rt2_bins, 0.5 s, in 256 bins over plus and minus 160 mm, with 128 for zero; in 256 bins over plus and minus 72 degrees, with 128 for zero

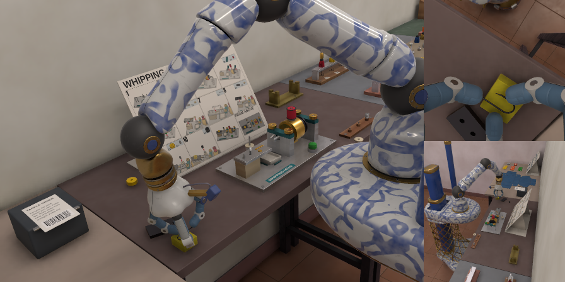R 316 390 23, 0 -25 -97, 1 97 -25, 27, tips 0 -22 132, 18 10 132, -18 11 132. Base. Camera -265 811 581, 67 -59 -45, -69 -71 -9

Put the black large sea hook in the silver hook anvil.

0 128 128 128 128 128 128 228 128 134 128 125 126 129 131 126 129 128 128 128
